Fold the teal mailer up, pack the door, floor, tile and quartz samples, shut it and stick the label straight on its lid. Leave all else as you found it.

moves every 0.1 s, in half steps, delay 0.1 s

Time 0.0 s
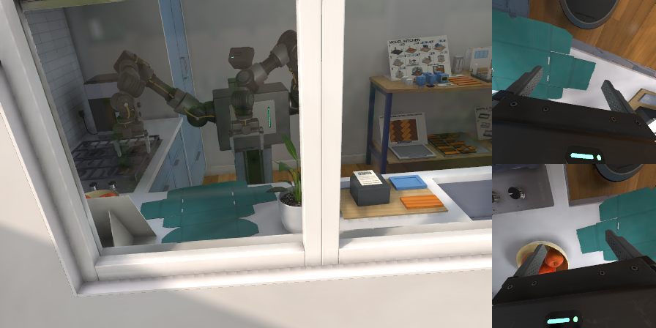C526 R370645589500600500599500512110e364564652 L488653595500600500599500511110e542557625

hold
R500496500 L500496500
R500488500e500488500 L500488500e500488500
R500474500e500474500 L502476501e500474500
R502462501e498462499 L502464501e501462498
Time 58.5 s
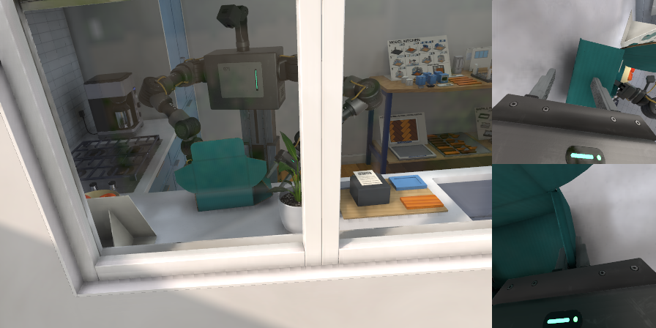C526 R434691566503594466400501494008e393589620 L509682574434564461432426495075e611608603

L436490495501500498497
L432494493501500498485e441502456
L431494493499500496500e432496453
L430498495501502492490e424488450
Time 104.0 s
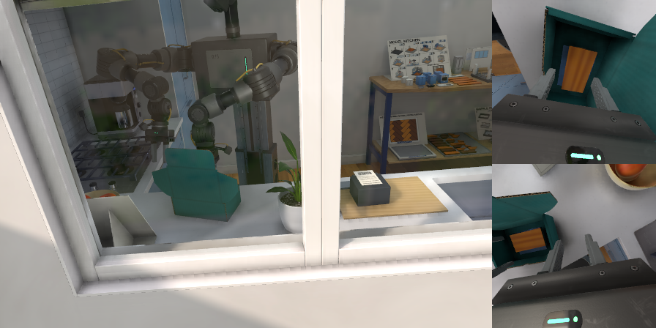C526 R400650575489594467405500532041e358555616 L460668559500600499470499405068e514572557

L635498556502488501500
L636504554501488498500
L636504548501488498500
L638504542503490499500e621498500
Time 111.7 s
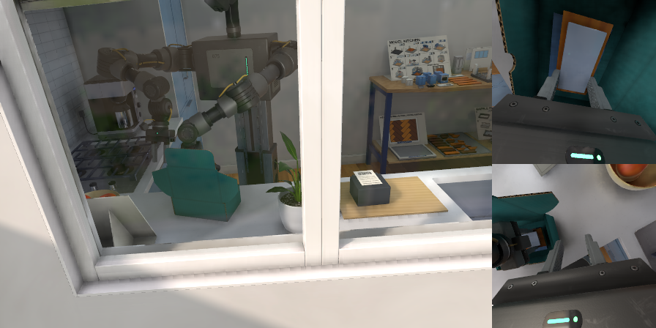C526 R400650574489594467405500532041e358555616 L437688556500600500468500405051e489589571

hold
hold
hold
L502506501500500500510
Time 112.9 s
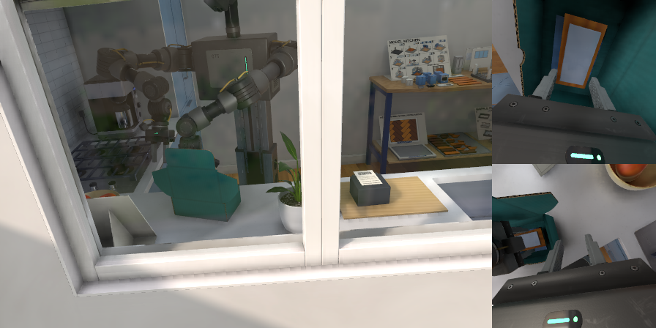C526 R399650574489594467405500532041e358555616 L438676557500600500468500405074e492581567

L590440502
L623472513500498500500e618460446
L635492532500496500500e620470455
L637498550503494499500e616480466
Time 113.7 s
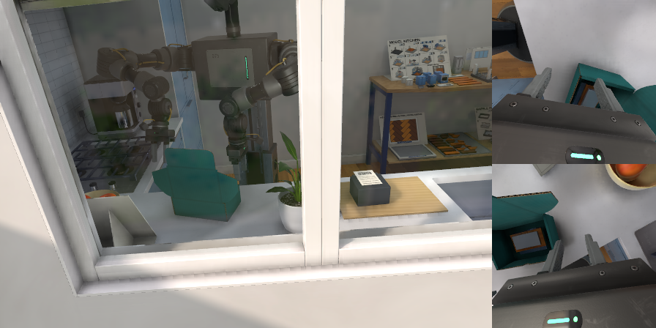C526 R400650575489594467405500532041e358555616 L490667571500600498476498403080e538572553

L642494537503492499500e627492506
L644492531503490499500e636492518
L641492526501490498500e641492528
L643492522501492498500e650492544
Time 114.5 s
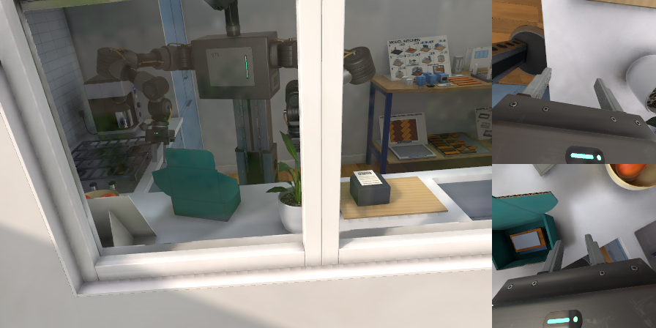C526 R400650574489594467405500532041e358555616 L546664578500600499488499401080e600570573

L642500501501492498500
L640502498501492498500
L640504498500492500500e593518645
L641508496500492500500
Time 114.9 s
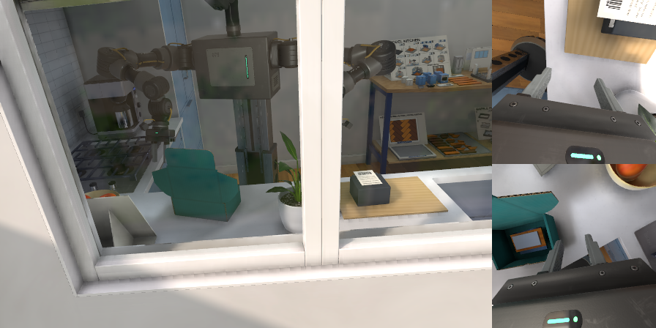C526 R400650574489594467405500532041e358555616 L575665577500600499493499400080e624571601

L641510496500492500500
L641512496501494498500
L639516496499494497500e522512582
L620516497499494497500
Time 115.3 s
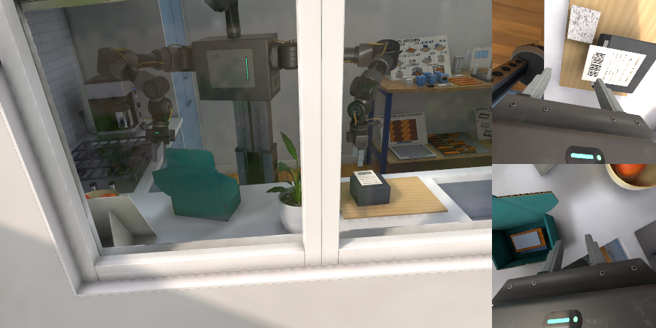C526 R400649575489594467405500532041e358555616 L604667577500600500498500400080e633574623

L592514496
L560510498
L527504497
hold
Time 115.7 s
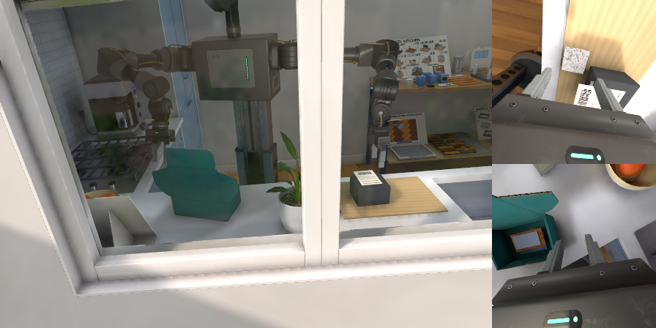C526 R400650574489594467405500532041e358555616 L618670576500600500500500400080e634575628

L498498499500498500500
hold
hold
L511518500
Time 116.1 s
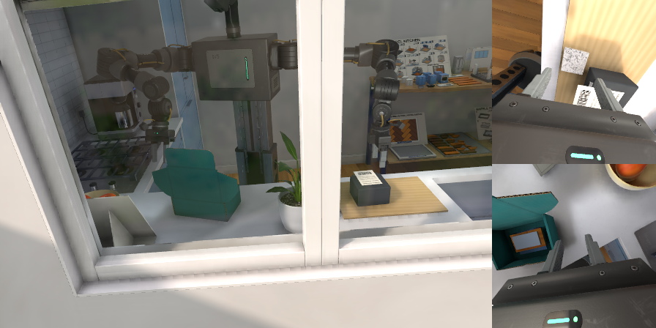C526 R400650574489594467405500532041e358555616 L618669576500600500501500400080e634575628

L519540500
L516564502
L506576500
L500576500
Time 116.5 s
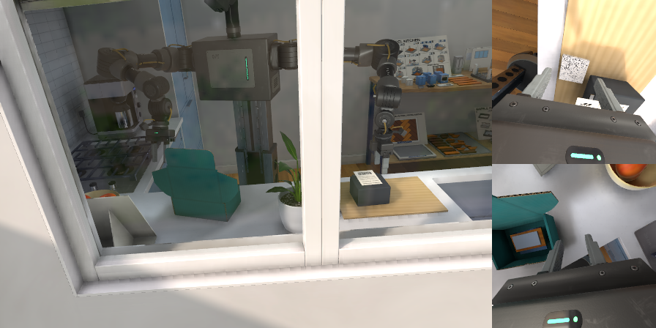C526 R400650575489594467405500532041e358555616 L621681576500600500501500400080e633574623

L500566500
L500552500
L499538502
L499520502
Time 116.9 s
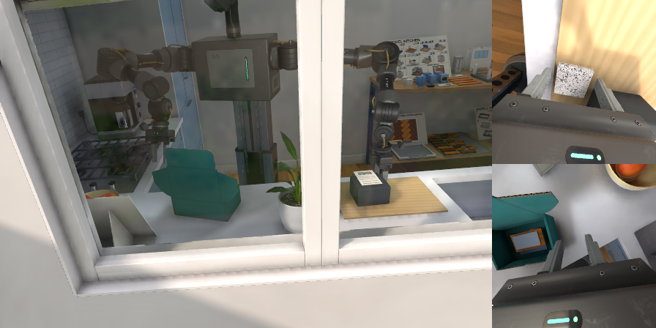C526 R400650574489594467405500532041e358555616 L621693576500600500501500400080e630575614

hold
hold
L499500502500502500460
L500500500500502500460
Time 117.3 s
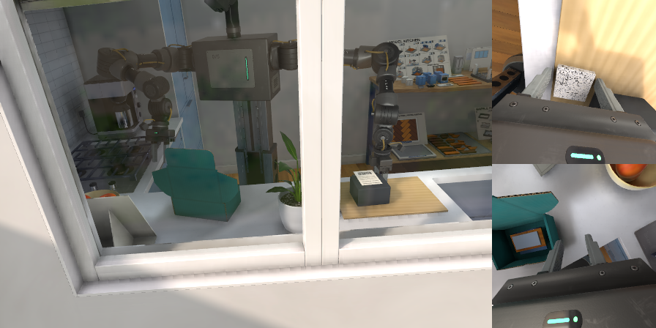C526 R400650575489594467405500532041e358555616 L621694576500600500500500400080e630576614

L500500500500500500460
L498500499500500500460
L498500499500500500490
L500500500500500500490
L500500500500500500490
hold
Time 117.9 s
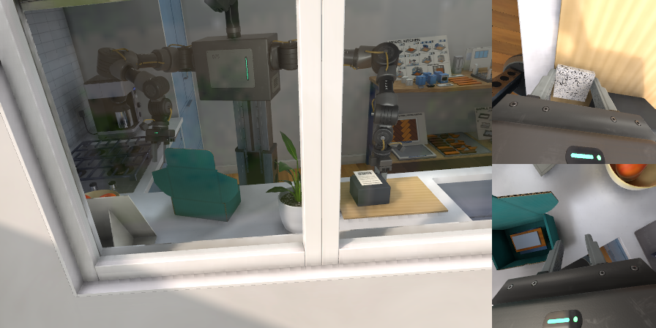C526 R400650574489594467405500532041e358555616 L621694576500600500500500400063e630576613

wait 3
R500494487502476501496 L498478512
R500490477506454502500 L497452520
R497486471506444502500e487500512 L499422521e520480564
R498486474506442502500e487492514 L493406513
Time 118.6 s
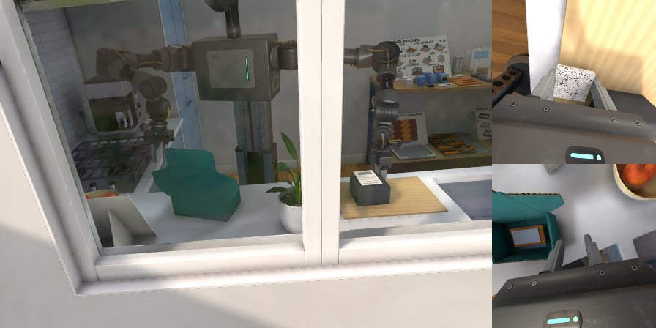C526 R400648571494595468401498512037e355555619 L621688578500600500500500400063e633574622

R497488471506442502500 L475406506e513484543
R497490471506442502500 L447424500500502500500
R499488468506442502500 L408454497502504501500
R498488470508442503500 L376480497501506503500
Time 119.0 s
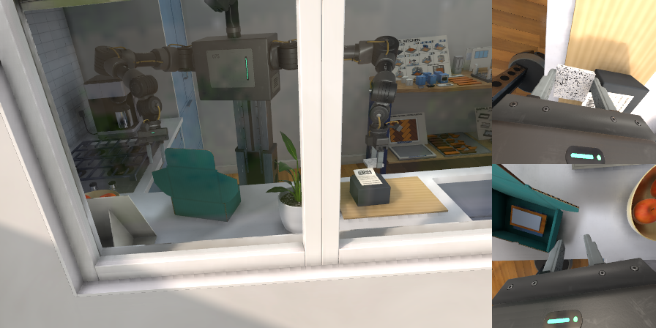C526 R400646565505596472404497471037e354553620 L614670580500600499499499400063e634571628

R498488470507442505500 L359492497501508503500
R497488471505442504500 L356494498499508502500
R498486474506442502500 L358496501499506502500
R498486474506442502500 L358496499499506504500
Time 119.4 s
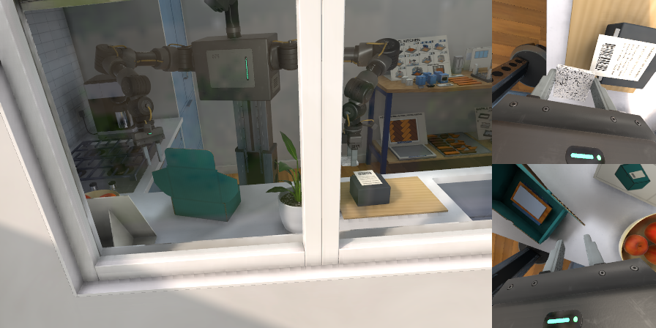C526 R399643559512597481424497435037e357551618 L585668579500600499494499400063e628573609

R498492476508442503500 L359496497501508504500e427512370
R497496478506444502500 L360496495501508503500e407508361
R499506478504456501500 L358496493499508502500e386506360
R500518481503470503500 L358498495499506502500
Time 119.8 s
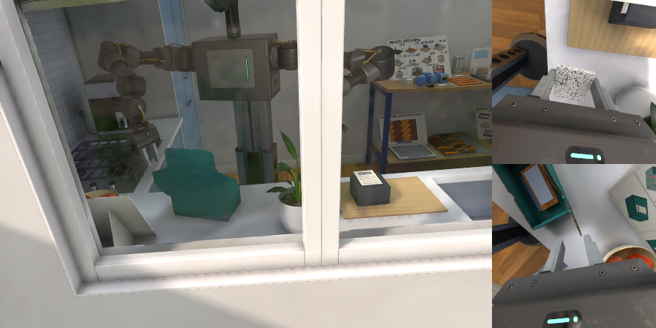C526 R399642554517598491457499410037e364549613 L556668579498600499489498401063e609576581

R503538491501486503500 L358496493499506502500e353494381
R506546496500496500464 L359496491500508500500e342490394
R504536499 L360496487500508500500e339490416
L359498485500508500500e346498438
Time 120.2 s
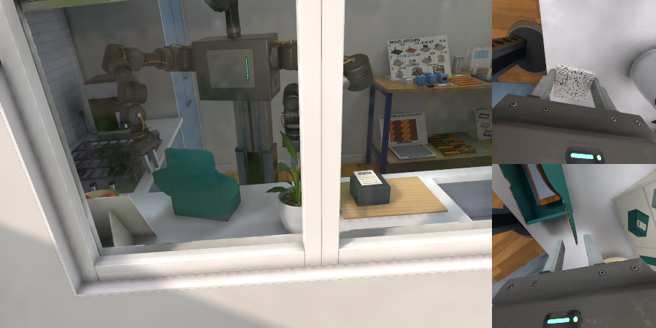C526 R400650552517598494465500406032e368554609 L523667577498600498483498401063e577575560

L360498481500508500500e353500455
L364500478500508500500e360502470
L364498471500508500500e369494482
R502498501 L363500467500510500500
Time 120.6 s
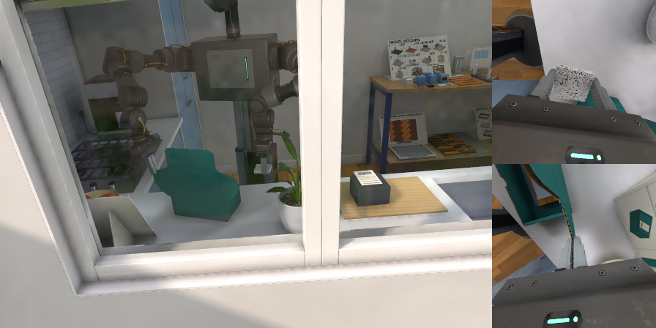C526 R400650552517598494465500406002e368554609 L498667573498600499478498402063e547575553

L366500459500510500500
L372500455500508500500
L372498447501508498500
L378502443501508498500
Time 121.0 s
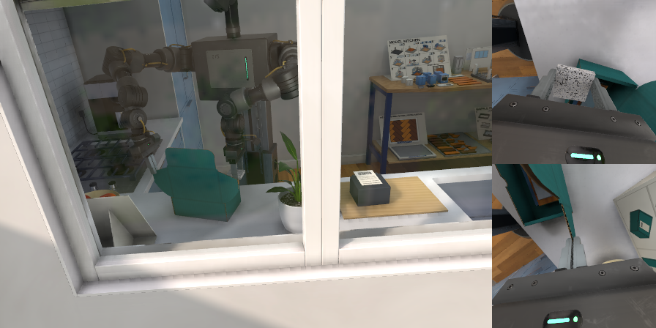C526 R400650552517598494465500406002e368554609 L470668565499600500472500404063e522575555

L386514443498506499500
L404532454498504499500
L440556471e431536533
L477574488e462546523
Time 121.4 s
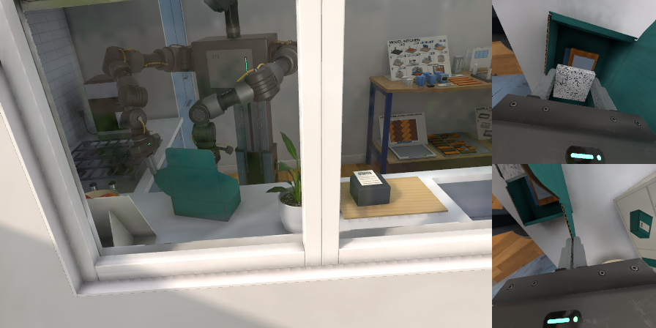C526 R400650552517598494465500406002e368554609 L448672555501600501468501405063e501579562

L501568496e492542512
L507548498e495530507
L505532498
L502526501
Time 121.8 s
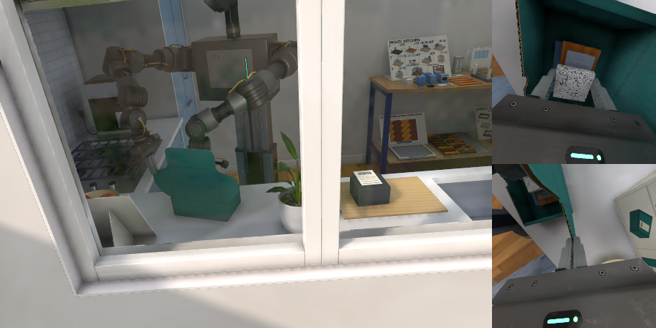C526 R400650552516598494465500406002e368554609 L447685554501600500468500405063e498586565

hold
hold
L502506501
hold
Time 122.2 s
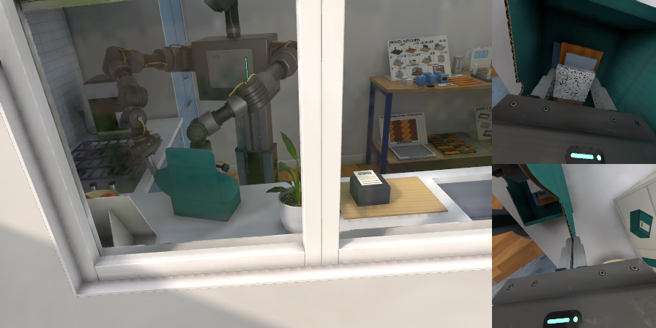C526 R400650552517598494465500406002e368555609 L447686554500600500468500405063e499587565

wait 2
R500500500 L502508501500500500510
R500502500 L502502501500500500509
L502480501
L502446501500502500460
L501410498499506502460
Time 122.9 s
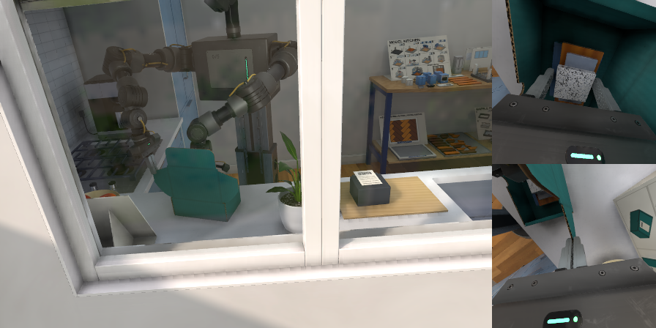C526 R400650552517598494465500406002e368555609 L447684554500600500468500405065e500584563

L500388500501514503460
L496382499500534506460
L494384498500554511471e532408486
L495386496499564515500
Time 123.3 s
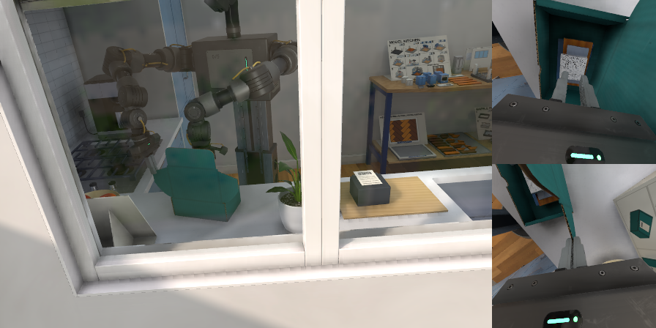C526 R400650552517598494465500406002e368555609 L446661554496600499452498412007e506567560

L494386498499564515500
L491388497499564515500
L486396493499562515500
L471408486492560516500
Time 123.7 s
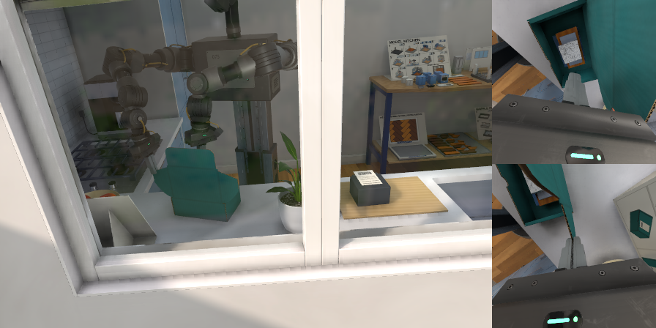C526 R400650552517598494465500406002e368555610 L445638554486599503419490443000e513551559

L460424480484556522500
L450438474481556525500
L442446467477554528500e509470505
L433458462475552529500
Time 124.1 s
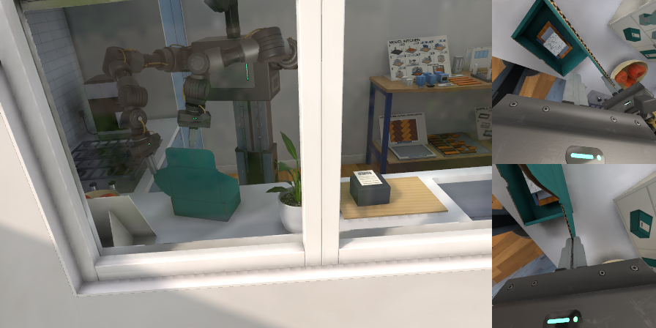C526 R400650552517598494465500406002e368555610 L434622548469595500406469487000e515543560

L430470458472550531500
L432498457473544529500
L440520460476536526500
L462542476485522518500
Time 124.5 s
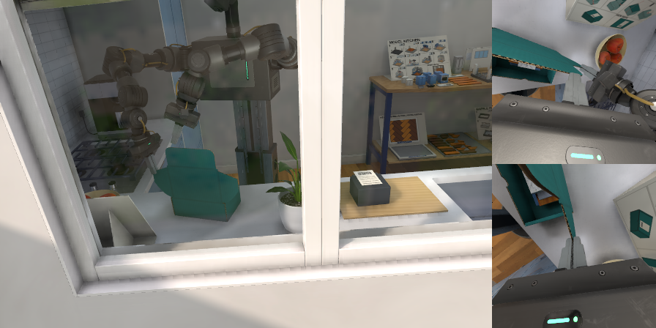C526 R400650552517598494465500406002e368555609 L421619540450587496415453523000e514546560

L487550495
L507536522
L513514541500500500500
L515506548
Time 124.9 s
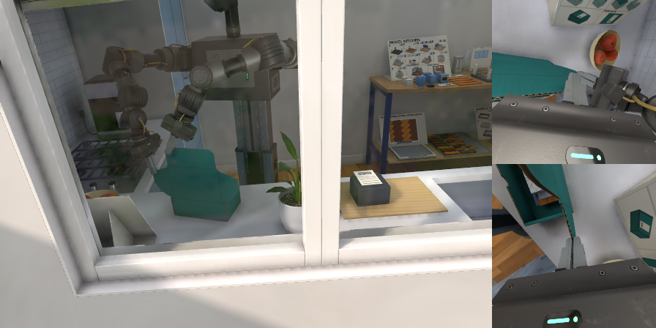C526 R400650552517598494465500406002e368554609 L420626542447585496418450528000e516551558

L515510543503502499500
L513516541505502498500
L513522543507504498500
R498502495 L513530541507504498500
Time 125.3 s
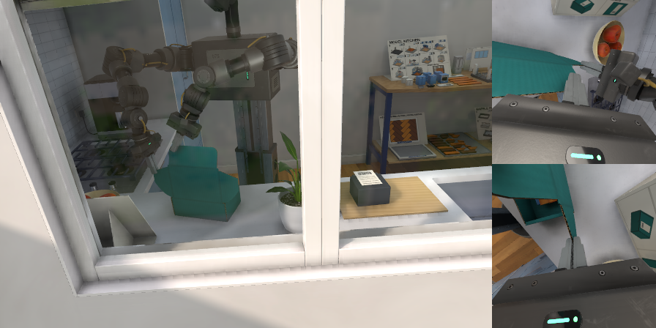C526 R400650553517598494466500406002e367554610 L423628550448585497418450528000e519552557

L512536538510506497500
L510540531512506496500e499518497
L508544526515508495500
L507544517515508495500
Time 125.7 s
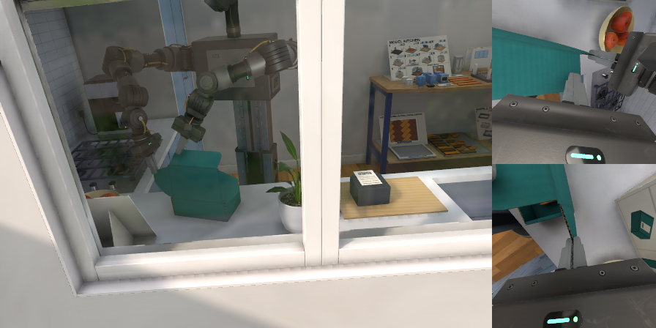C526 R400650553517598494467500406002e367554610 L425635557449586504418450528000e519556556

L503544510515508495500
L501538503512506496500
L503528499510506495500
L513498494504504489500
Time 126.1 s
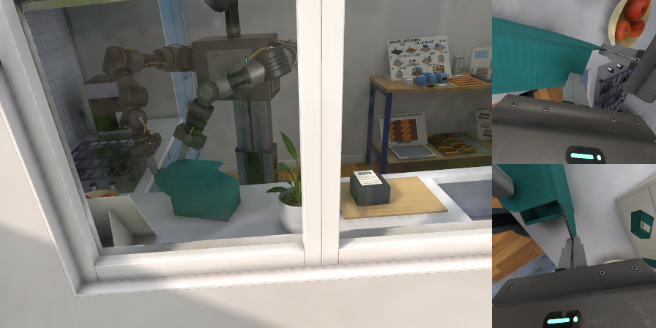C526 R400650553517598494466500406002e367554610 L425642558451586513418450528000e517561556

L526466486498502482500
L540432476493500476500
L553422470491502471536
L568434464487518472500
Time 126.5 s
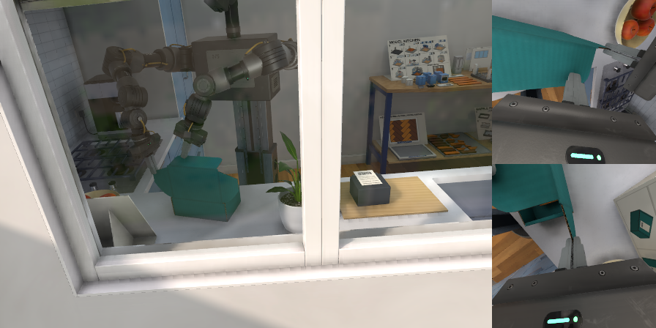C526 R400650552517598494465500406002e368555609 L433631554465593511412464531000e516548559

L578458459484538473500
L588480455483552475500
L593492452483560475500e495446521
L594500448483562475500
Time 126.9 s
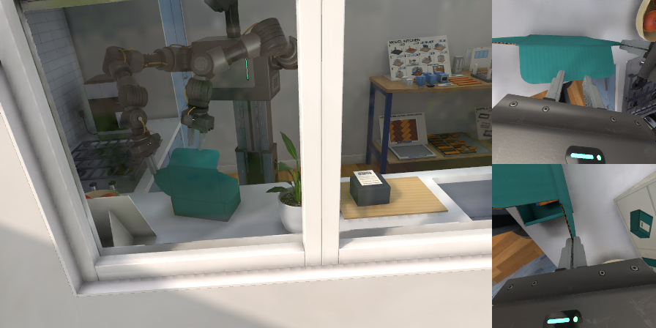C526 R400650552517598494465500406002e368555610 L448626547483598508420481557036e516535563

L593502448483564477500e502468513
L577508455486564487500e523498495
L561518460490562499500e542514483
L549530462494566506500e553526476
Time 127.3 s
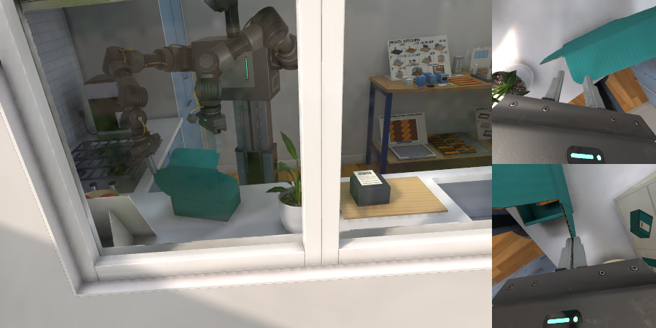C526 R400650552517598494465500406002e368555610 L465627537497600501453498588036e520533563

L542536464496568511500e557534476
L537538466497568514500e560544474
L537538468497568514500e556540479
L534534470497564514500e546540482
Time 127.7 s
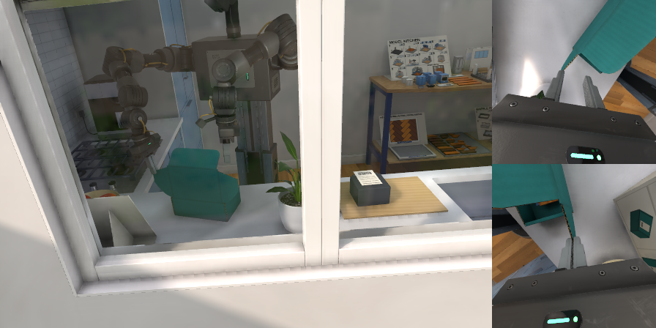C526 R400650552517598494465500406002e368555610 L473634529489599502499498600036e532541558

L533532473498558512500e536534487
L519520483499536508500
hold
L499500502500502500500
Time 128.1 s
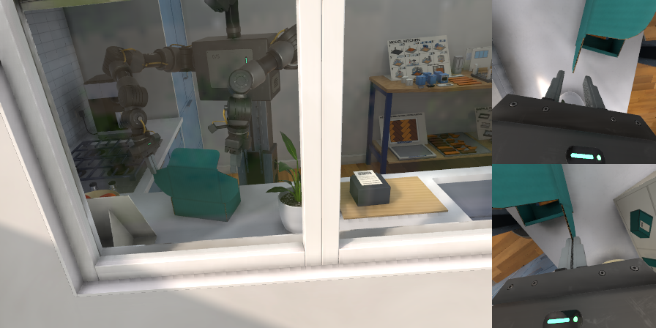C526 R400650552517598494465500406002e367555610 L479639524483598505532500595036e537545556

L499500502
L500502500
L496520501
L490540505
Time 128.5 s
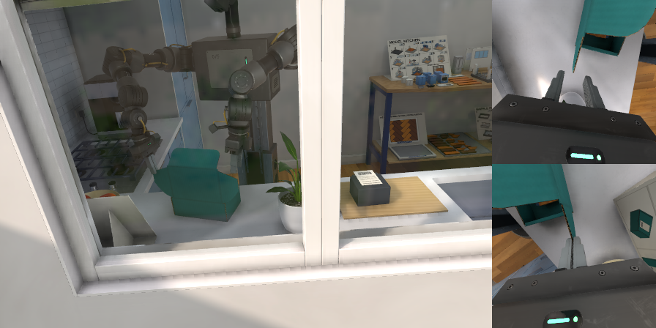C526 R400650552517598494465500406002e368555610 L479640525484599505532500595036e537546556

L487552506
L488550504
L492532504
L497512501
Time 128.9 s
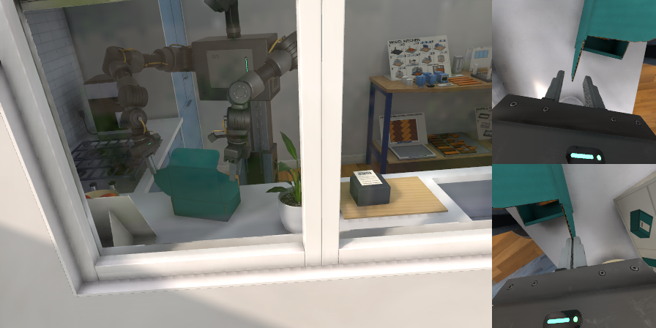C526 R400650552517598494465500406002e368555609 L477650526484599506532500595036e534553554

hold
L500498500500500500464
hold
hold
hold
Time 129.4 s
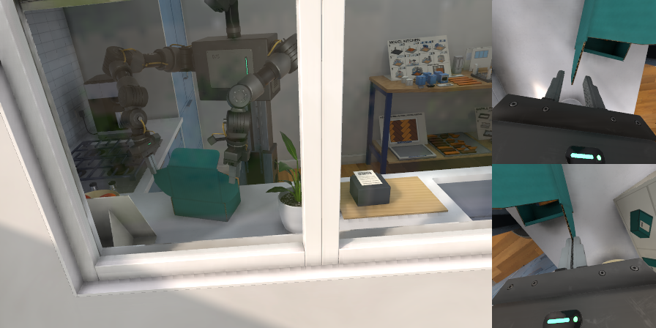C526 R400650552516598494465500406002e368555609 L476650526484599505532500595027e534552554

L500500500
hold
hold
hold
R505500515500530500500 L502500511500480500500
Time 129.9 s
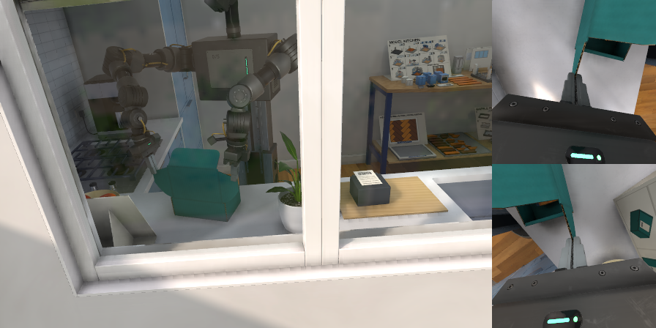C526 R400650552516598494465500406002e368555609 L476650526484599505532500595002e534552554

R510498527500558500500 L505500523500458500500
R515498531500562500500e475500517 L505500529500448500500
R515498524500556500500 L502500530500448500500
R516498520500550500500 L500500530500448500500
